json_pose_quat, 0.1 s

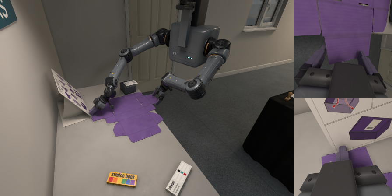R 736 -297 27, 70 -27 -66, -36 -93 0, 0. L 243 -109 13, 18 -43 -89, -50 -82 29, 94. Base. Camera 1089 632 760, -59 -59 -55, -71 70 2
{"right": {"position": [0.736, -0.297, 0.027], "rotation": [0.077, 0.897, -0.169, 0.402], "gripper": 0.000}, "left": {"position": [0.243, -0.109, 0.013], "rotation": [0.191, 0.942, -0.235, 0.143], "gripper": 0.094}, "base": [0.000, 0.000, 0.000]}

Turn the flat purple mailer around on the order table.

{"right": {"position": [0.743, -0.298, 0.024], "rotation": [0.074, 0.898, -0.167, 0.400]}, "left": {"position": [0.242, -0.114, 0.014], "rotation": [0.197, 0.941, -0.237, 0.142]}}
